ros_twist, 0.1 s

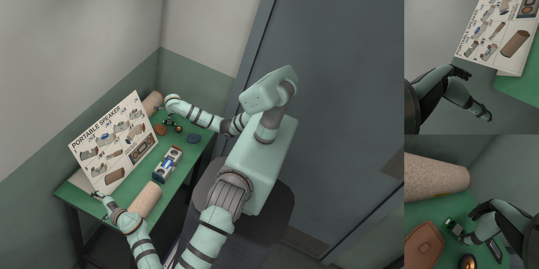R 495 -357 58, 0 0 -100, 33 -94 1, 44, tips 13 11 104, 18 68 105, 3 68 105. L 436 299 134, 61 8 -79, -73 45 -51, 81, tips 13 10 103, 18 -89 104, 3 -89 105. Base. Camera -11 800 1263, 18 -67 -72, -89 -43 18

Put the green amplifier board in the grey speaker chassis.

right_twist: {linear: {x: -0.002, y: 0.000, z: -0.096}, angular: {x: 0.04, y: 0.00, z: -0.05}}
right_gripper: {position: 0.044}
right_thumb: {thumb_x: 0.000, thumb_y: 0.000, thumb_z: 0.000}
right_index: {index_x: 0.000, index_y: 0.000, index_z: 0.000}
right_middle: {middle_x: 0.000, middle_y: 0.000, middle_z: 0.000}
left_twist: {linear: {x: 0.000, y: 0.000, z: 0.000}, angular: {x: 0.00, y: 0.00, z: 0.00}}
left_gripper: {position: 0.081}
left_thumb: {thumb_x: 0.000, thumb_y: 0.000, thumb_z: 0.000}
left_index: {index_x: 0.000, index_y: 0.000, index_z: 0.000}
left_middle: {middle_x: 0.000, middle_y: 0.000, middle_z: 0.000}
cmd_vel: {linear: {x: 0.000, y: 0.000}, angular: {z: 0.00}}
